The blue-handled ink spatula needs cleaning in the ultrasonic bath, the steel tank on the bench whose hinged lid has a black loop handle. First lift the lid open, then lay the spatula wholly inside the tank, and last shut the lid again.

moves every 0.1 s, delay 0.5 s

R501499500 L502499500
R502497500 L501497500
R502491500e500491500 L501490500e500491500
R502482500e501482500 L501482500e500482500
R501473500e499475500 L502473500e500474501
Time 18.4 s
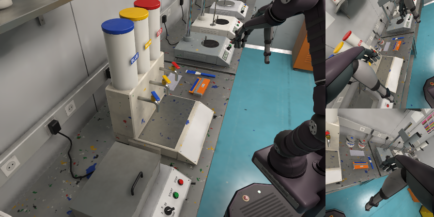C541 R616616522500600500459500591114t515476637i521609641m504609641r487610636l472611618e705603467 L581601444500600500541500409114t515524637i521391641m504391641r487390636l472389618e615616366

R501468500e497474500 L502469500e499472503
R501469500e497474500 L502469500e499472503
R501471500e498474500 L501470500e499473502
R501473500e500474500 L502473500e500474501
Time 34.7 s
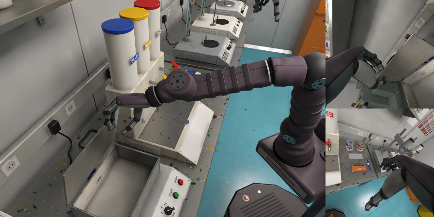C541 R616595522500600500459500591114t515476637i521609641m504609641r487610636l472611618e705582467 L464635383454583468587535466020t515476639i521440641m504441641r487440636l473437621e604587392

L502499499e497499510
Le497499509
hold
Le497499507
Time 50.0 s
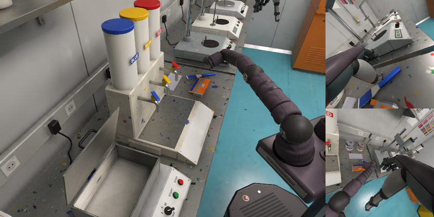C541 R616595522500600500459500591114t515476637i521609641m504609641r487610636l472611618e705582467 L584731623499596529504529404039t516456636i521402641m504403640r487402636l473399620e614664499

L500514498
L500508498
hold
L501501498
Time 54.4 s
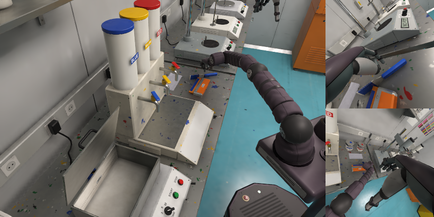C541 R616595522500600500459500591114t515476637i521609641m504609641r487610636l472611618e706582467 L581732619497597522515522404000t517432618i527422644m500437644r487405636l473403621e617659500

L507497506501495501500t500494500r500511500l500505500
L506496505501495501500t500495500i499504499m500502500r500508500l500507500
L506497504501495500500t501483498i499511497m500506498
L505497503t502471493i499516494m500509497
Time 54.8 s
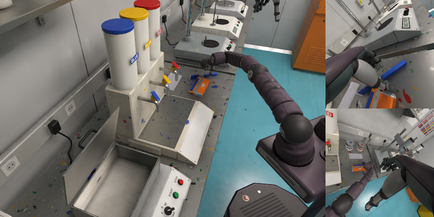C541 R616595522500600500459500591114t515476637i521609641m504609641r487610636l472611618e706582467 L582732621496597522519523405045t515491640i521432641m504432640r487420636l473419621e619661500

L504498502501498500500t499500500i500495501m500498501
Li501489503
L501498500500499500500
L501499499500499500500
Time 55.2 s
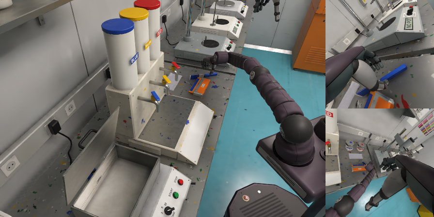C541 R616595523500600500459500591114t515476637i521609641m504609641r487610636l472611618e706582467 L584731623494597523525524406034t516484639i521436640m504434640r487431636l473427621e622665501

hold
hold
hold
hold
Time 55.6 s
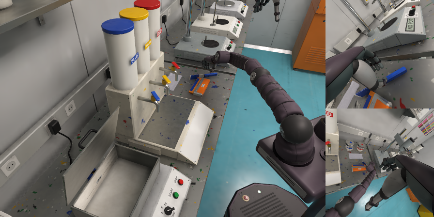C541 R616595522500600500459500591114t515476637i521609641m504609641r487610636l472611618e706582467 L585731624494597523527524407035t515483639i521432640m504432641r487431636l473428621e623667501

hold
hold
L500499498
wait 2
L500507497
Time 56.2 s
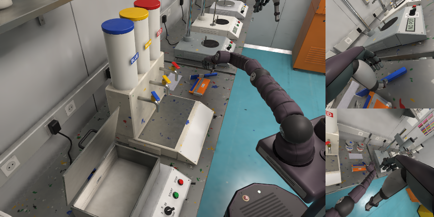C541 R616595522500600500459500591114t515476637i521609641m504609641r487610636l472611618e706582467 L585731624493597523528524407037t515484639i521432640m504432641r487431636l473428621e623668501

L500516497
L500522497
L500521498
L501515499500500500500
L501512498
L501506499
L501504498
L500501498
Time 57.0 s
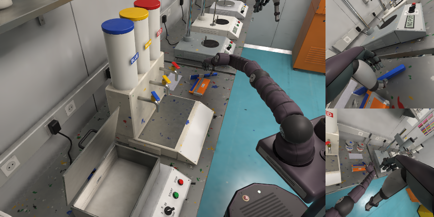C541 R616595523500600500459500591114t515476637i521609641m504609641r487610636l472611618e706582467 L585736624493597523528524407037t515484639i521432640m504432641r487431636l473428621e622672501

hold
hold
hold
Lt500494500i500505500m500505500r500505500l500505500
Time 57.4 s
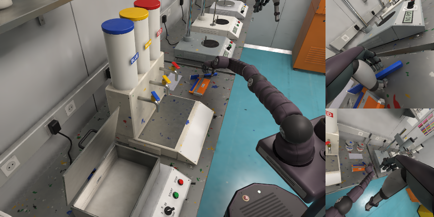C541 R616595522500600500459500591114t515476637i521609641m504609641r487610636l472611618e706582467 L585740624493597523528524407037t515484639i521432640m504432641r487431636l473428621e621677500

hold
Li500505500m500505500r500505500l500505500
Lt500496500i500505500m500505500r500505500l500505500
Lt500497500i500505500m500505500r500505500l500505500
Lt500497500i500505500m500506500r500505500l500505500
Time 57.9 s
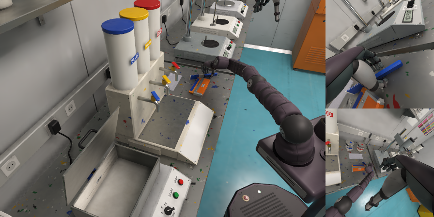C541 R616595522500600500459500591114t515476637i521609641m504609641r487610636l472611618e706582467 L585741624493597523528524407037t515484639i521432640m504432641r487431636l473428621e621677500

Lt500497500i500505500m500506500r500505500l500505500
Lt500496500i500505500m500506500r500505500l500505500
Lt500496500i500505500m500506499r500505500l500505500
Lt500501500i500505500m500500499r500505500l500505500
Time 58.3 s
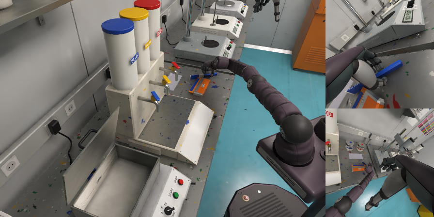C541 R616595522500600500459500591114t515476637i521609641m504609641r487610636l472611618e706582467 L585741624493597523528524407023t515477639i521439641m504439641r487438636l473435621e621677500

Lt501492498i499503498m500502498r500501499l500506500
Lt502477493i499509495m500506497r501503499
Lt504464487i498515493m500510496r501504498
Lt504464486i498517492m500511495
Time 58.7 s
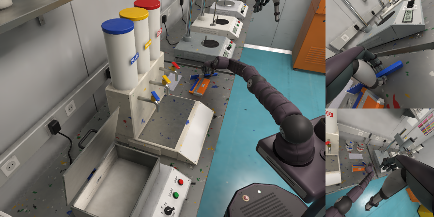C541 R616595522500600500459500591114t515476637i521609641m504609641r487610636l472611618e706582467 L585741624493597523528524407014t515474640i521445641m504446641r487444636l473442621e621677500

Lt504465486i498519492m500512495r501505498l500501500
Li499520491m501513494
hold
Lr500505498
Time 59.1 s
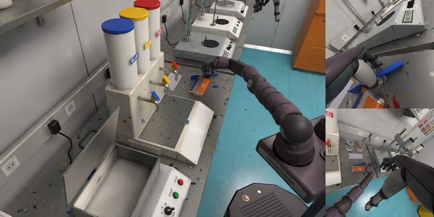C541 R616595523500600500459500591114t515476637i521609641m504609641r487610636l472611618e706582467 L585741624493597523528524407011t515473639i521447640m504446640r488446636l473448621e621677500

hold
hold
L501496498
L501492497
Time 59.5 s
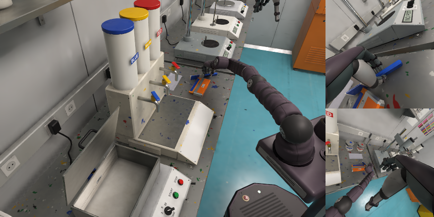C541 R616595522500600500459500591114t515476637i521609641m504609641r487610636l472611618e706582467 L585741624493597523527524407010t516471639i522446641m504447641r488446636l473449621e621677500

L502485497
L502479496t502465485
L503472496
L502469495
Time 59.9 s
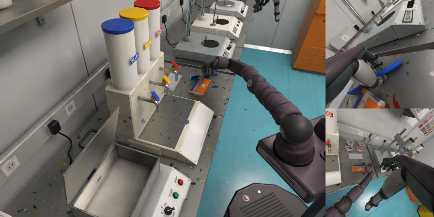C541 R616595522500600500459500591114t515476637i521609641m504609641r487610636l472611618e706582467 L585741624493597523528524407010t516472639i523447641m505447640r487447636l473449621e621677500

L502469495
L502473495
L501482496
L501490498499500500500
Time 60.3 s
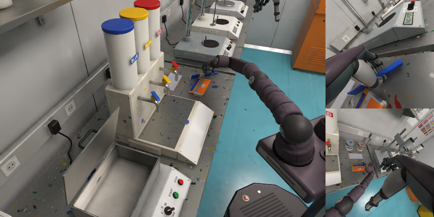C541 R616595523500600500459500591114t515476637i521609641m504609641r487610636l472611618e706582467 L585736623494597523528524407010t516472639i523447641m505447640r487447636l473449621e623668501

hold
hold
hold
L500490493500499501500
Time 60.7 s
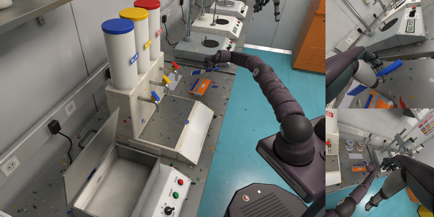C541 R617595522500600500459500591114t515476637i521609641m504609641r487610636l472611618e706582467 L585727622493597523528524407010t516472639i523447641m505447640r487447636l473449621e625659500

L498481485
L496472474500497500500t501465485
L492469462499494500500
L489470451498491499500
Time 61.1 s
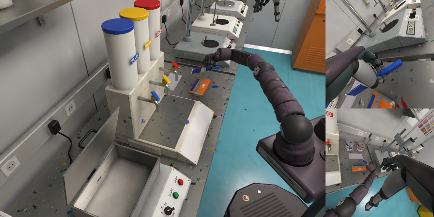C541 R616595523500600500459500591114t515476637i521609641m504609641r487610636l472611618e706582467 L586725622494597522528523407010t516472639i523447641m505447640r487447636l473449621e625659501

L487472443498488499500
L485474439497485499500
L484475437496484499500
L483474437496483498500
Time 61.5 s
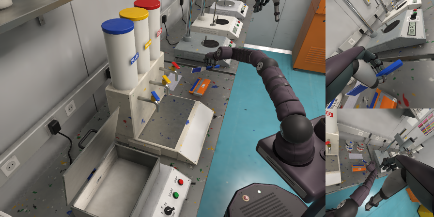C541 R617595523500600500459500591114t515476637i521609641m504609641r487610636l472611618e706582467 L584719617493597522530523407010t516472639i523447641m505447640r487447636l473449621e629644498

L483474437496483498500
L483475437496483498500
L483476437496483498500
L482478437497483498500
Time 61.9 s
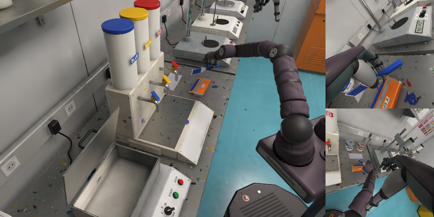C541 R616595522500600500459500591114t515476637i521609641m504609641r487610636l472611618e705582467 L579710598491598519543521412010t516472639i523447641m505447640r487447636l473449621e638625490

L481479437497483498500
L480480436497484497500
L479481436496485497500t500465485i496520490
L478482436497486497500
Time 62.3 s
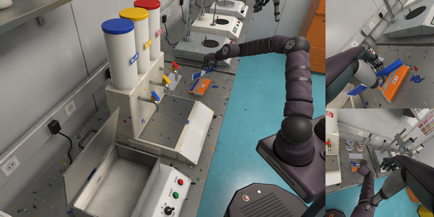C541 R616595522500600500459500591114t515476637i521609641m504609641r487610636l472611618e705582467 L573702576490599513560516422010t516472639i523447641m505447640r487447636l473449621e646614481

L478484436497487497500e504484481
L477485436497488497500
L477486436497489497500
L476487436497489497500
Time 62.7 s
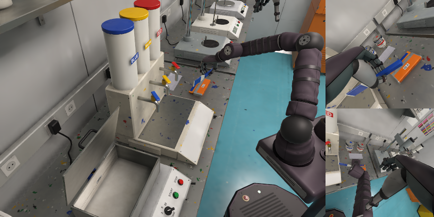C541 R617595522500600500459500591114t515476637i521609641m504609641r487610636l472611618e705582467 L566695555491599509574512434010t516472639i523447641m505447640r487447636l473449621e651607473

L476489435498489497500
L476490436498489497500
L476491435498489497500
L475491436498489497500
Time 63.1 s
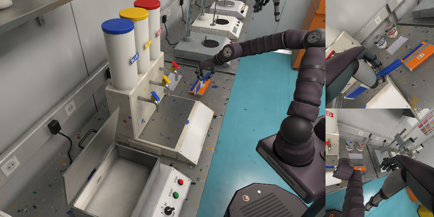C541 R616595522500600500459500591114t515476637i521609641m504609641r487610636l472611618e705582467 L557689530495600504585507448009t516471639i519446641m505447640r487448635l473449621e651600466

L475492436498489497500t499466486
L475492436498490497500
L475493436499492498500
L475494435499494499500
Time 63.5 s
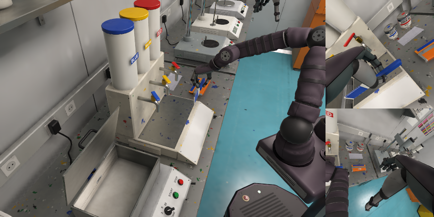C541 R616595522500600500459500591114t515476637i521609641m504609641r487610636l472611618e705582467 L549686511498600502591503458009t516471639i519446641m505447640r487448635l473449621e648595458

L475495436
L475496436500499501500
L474496436500500502500
L473497436501500503500
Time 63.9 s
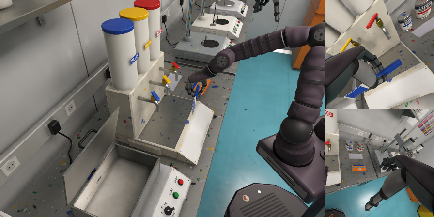C541 R616595522500600500459500591114t515476637i521609641m504609641r487610636l472611618e705582467 L540684489501600500595499469010t515471639i519446640m505447640r487448635l473449621e642590452

L473498437500501503500
L474499437500501503500
L473500437500501503500
L473501437501501503500
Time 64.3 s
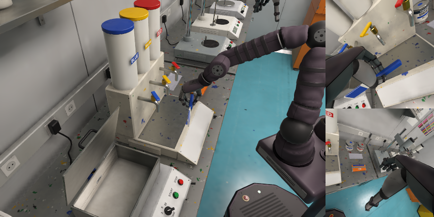C541 R616595522500600500459500591114t515476637i521609641m504609641r487610636l472611618e705582467 L530682467501600500596499473010t515471639i519446640m505447640r487448635l473449621e633584441

L473502438
L476502445500501502500e474502470
L481501455t498466485m500513493r501503499e479503482
L488500473e487503492
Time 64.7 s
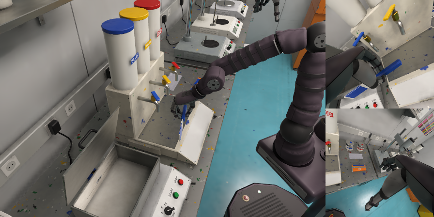C541 R616595522500600500459500591114t515476637i521609641m504609641r487610636l472611618e705582467 L520682445498600501596502472010t515471639i519446640m505447640r487448635l473449621e623581426

L496499487500500501500e494502497
L500499497
hold
hold
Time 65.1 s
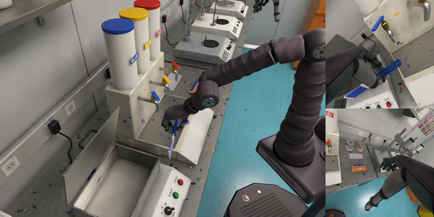C541 R616595522500600500459500591114t515476637i521609641m504609641r487610636l472611618e705582467 L510683425496600502596504471010t515471639i519446640m505447640r487448635l473449621e613582415

hold
hold
L502498501
hold
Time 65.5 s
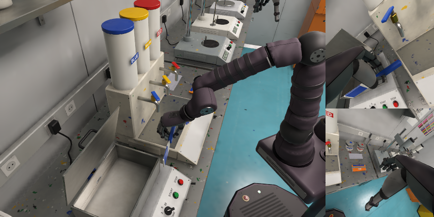C541 R616595522500600500459500591114t515476637i521609641m504609641r487610636l472611618e705583467 L508683420495600502595505471010t514472639i519446640m504447640r488448636l473449621e612582414

L502498501
hold
L502499500
hold
hold
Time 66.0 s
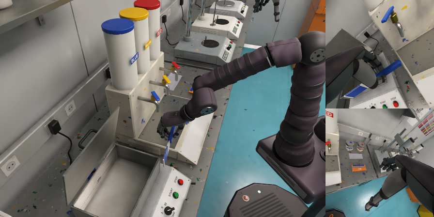C541 R616595522500600500459500591114t515476637i521609641m504609641r487610636l472611618e705583467 L508683421495600502595505471010t514472639i519446640m504447640r488448636l473449621e612582414

L491499492500499501500
L480500484e481504494
L466501474501498502500e469508488
L457501468501498503500e463511482
L453501464501498504500e463514471
L451500462501498505500
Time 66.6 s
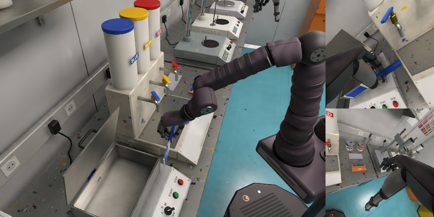C541 R616595522500600500459500591114t515476637i521609641m504609641r487610636l472611618e705583467 L507683420495600502596505471010t514472639i519446640m504447640r488448636l473449621e612582414

L451500462501498505500t499466486r500502499
L451500463501498504500
L450502464501498504500
L452507465
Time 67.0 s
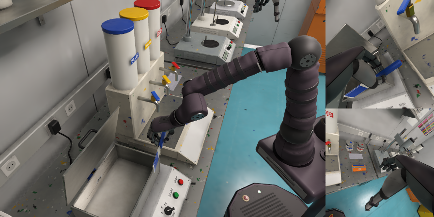C541 R616595522500600500459500591114t515476637i521609641m504609641r487610636l472611618e705582467 L493684411492600502596508473010t514472639i519446640m504447640r488448636l473449621e600586408

L459522470
L469538478
L483552488
L493558496
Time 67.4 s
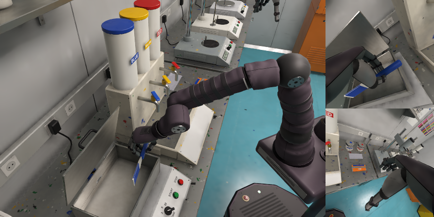C541 R616595522500600500459500591114t515476637i521609641m504609641r487610636l472611618e705582467 L475685398488599503596512475010t514472639i519447640m504447640r487447636l473449621e589593393

L500557500
L502553502
L502543501
L502534501
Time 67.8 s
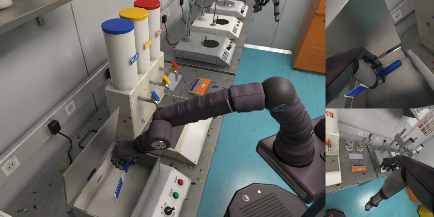C541 R616595522500600500459500591114t515476637i521609641m504609641r487610636l472611618e706582467 L462695389487599504596513476010t514472639i519447640m504447640r487447636l473449621e578605382

L501522500
L501514500
L501507500
hold
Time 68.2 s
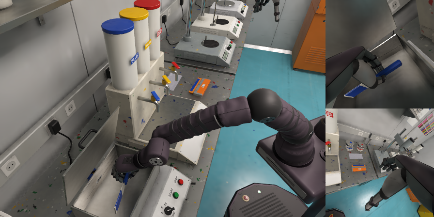C541 R616595522500600500459500591114t515476637i521609641m504609641r487610636l472611618e706582467 L462715389487599504596514476010t514472639i519447640m504447640r487447636l473449621e571612381

hold
hold
Lt498474490i500515493m501510495r500502500
Lt499491498i500505498m500504499r500501500
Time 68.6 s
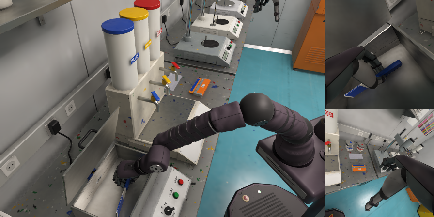C541 R616595522500600500459500591114t515476637i521609641m504609641r487610636l472611618e706582467 L462721390487599504596514476010t514472639i519447640m504447640r487447636l473449621e568615381

Lt500501500i500499500m500499500r500499500l500499500
Lt500503500i499496500m500497500r500497499l500496500
Lt500504499i499495500m500495499r500495500l500494500
Lt500511500i500486500m500489499r500489500l500487500
Lt501509500i501490500m500489500r500489500
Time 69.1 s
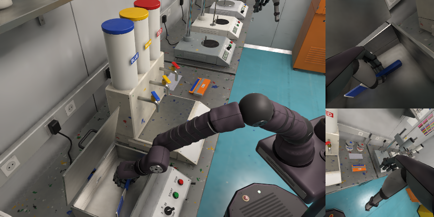C541 R616595522500600500459500591114t515476637i521609641m504609641r487610636l472611618e706582467 L462721390487599504596514476010t514472639i520447640m504447640r487447636l473449621e568615382

Lt501505500i502494500l500491500
Ll500493500
Lt500499500
hold
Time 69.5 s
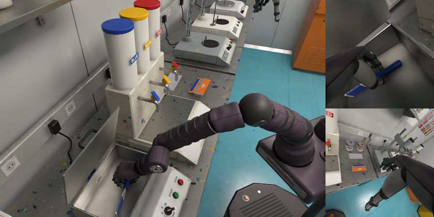C541 R616595522500600500459500591114t515476637i521609641m504609641r487610636l472611618e706582467 L462721390487599503596514476019t514476639i519442640m504443640r487443636l473444621e568615382

hold
L502498500
hold
L501496500
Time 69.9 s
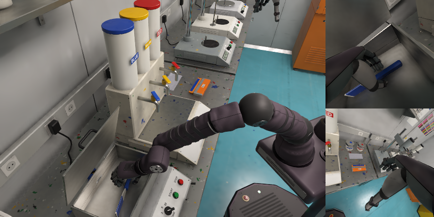C541 R616595522500600500459500591114t515476637i521609641m504609641r487610636l472611618e706582467 L462721390487599503596514476035t515484639i521433640m504433640r487433636l473432621e568615382

L501491500
L501483499
L501470499
L502458499
L501446500
L502440499
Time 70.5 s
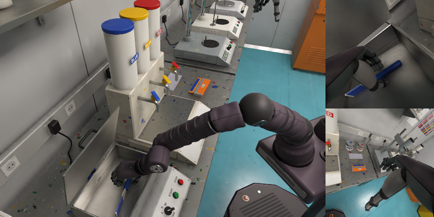C541 R616595522500600500459500591114t515476637i521609641m504609641r487610636l472611618e706582467 L462721390487599503596514476035t515483639i521433640m504433640r487433636l473430621e568614382

L502436499499500501500
L502435498497500503500
L503435498494500506500
L504435497490500509500
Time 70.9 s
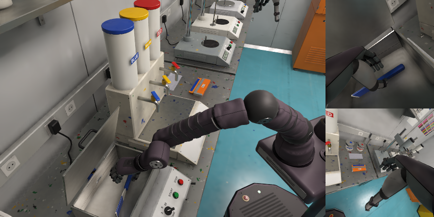C541 R616595522500600500459500591114t515476637i521609641m504609641r487610636l472611618e706582467 L462711389486599503596514476035t515483639i521433640m504433640r487433636l473430621e573609381

L505436496488500511500
L506436495488500512500
L505437494488500512500
L505437494488500512500
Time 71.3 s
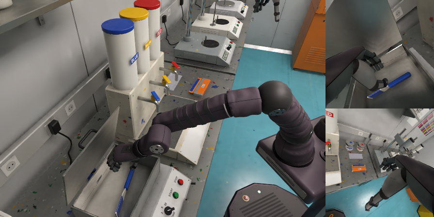C541 R616595522500600500459500591114t515476637i521609641m504609641r487610636l472611618e705582467 L462689389484599501596516476035t515483639i521433640m504433640r487433636l473430621e581601384

L505437495487500512500
L506439495487500511500
L506446495489500510500
L505456496491500508500e513493517
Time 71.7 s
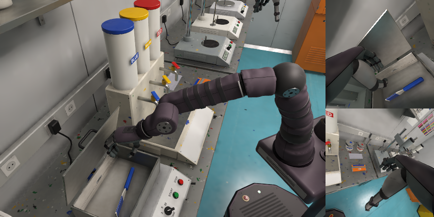C541 R616595522500600500459500591114t515476637i521609641m504609641r487610636l472611618e705582467 L463667387471595489593525473035t515483639i521433640m504433640r487433636l473430621e591592395

L503472497495500505500
L502486498
L502495498499500501500
hold
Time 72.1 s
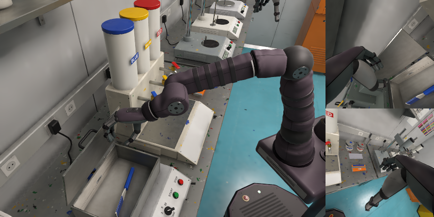C541 R616595522500600500459500591114t515476637i521609641m504609641r487610636l472611618e705582467 L463645384458587475589534469035t515483639i521433640m504433640r487433636l473430621e598587407

hold
L491499501499500499500t500495500i500505500m500504500r500505500l500505500
L481500503499500498500
L474500502499500497500i500505500m500505500r500505500l500505500
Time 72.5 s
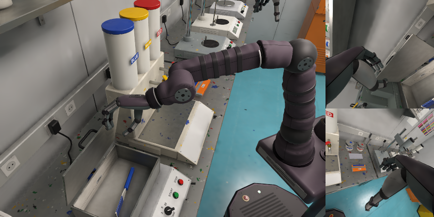C541 R616595522500600500459500591114t515476637i521609641m504609641r487610636l472611618e705582467 L463636383453583470587537467035t515483639i521433640m504433640r487433636l473430621e600586409

L475498502t500496500i500504500m500504500r500503500l500503500
L476496503499500498500t500495499i500503499m500501499
L477496504t500501500i500501500m500501500
L472497504499500498500t500496499i500503499m500502500
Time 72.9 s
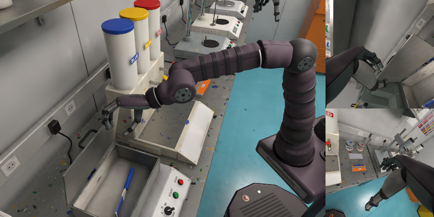C541 R616595522500600500459500591114t515476637i521609641m504609641r487610636l472611618e705582467 L462636384453583469587536466030t515480639i521436641m504435640r487436636l473433621e598587407

L463498503498500497500t501486497i500508498m500505499
L459507504498500495500t500496500i500502500m500501500
L462521505497500493500t500505502i500496502m500499501
L472530506497500492500i500494502
